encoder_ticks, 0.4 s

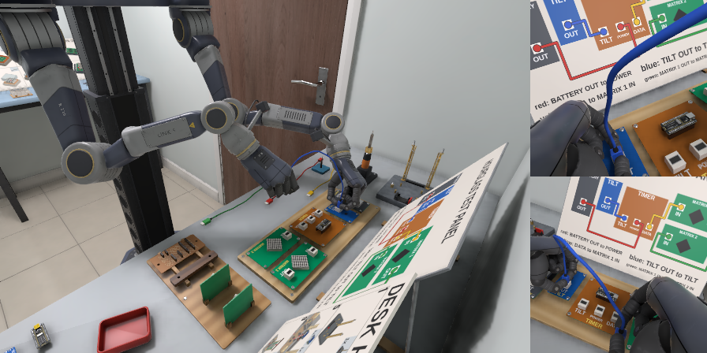R joints -2 41 -44 76 13 -66 56, 569 88 102, 1 39 -92, 100 -1 0, 0, tips 17 35 107, 19 54 109, 6 45 63, -10 44 56, -22 42 50. L joints -3 45 40 48 18 -64 -35, 664 213 24, 4 -44 -89, -99 8 -8, 0, tips 20 -35 106, 19 -53 108, 7 -45 63, -10 -43 56, -22 -42 51. Torso joints 604. Base. Camera 913 -362 491, -57 63 -53, 74 68 1
2027,2510,1545,2918,2200,1301,2686,0,17,35,107,19,54,109,6,45,63,-10,44,56,-22,42,50,2016,2555,2508,2597,2253,1317,1645,0,20,-35,106,19,-53,108,7,-45,63,-10,-43,56,-22,-42,51,604,0,0,2048

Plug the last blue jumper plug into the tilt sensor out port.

2028,2508,1545,2921,2198,1300,2687,0,19,54,96,24,34,92,6,45,63,-10,43,56,-21,41,51,1997,2542,2511,2628,2242,1325,1682,0,20,-55,94,23,-35,94,7,-44,63,-10,-43,56,-22,-42,51,604,0,0,2048
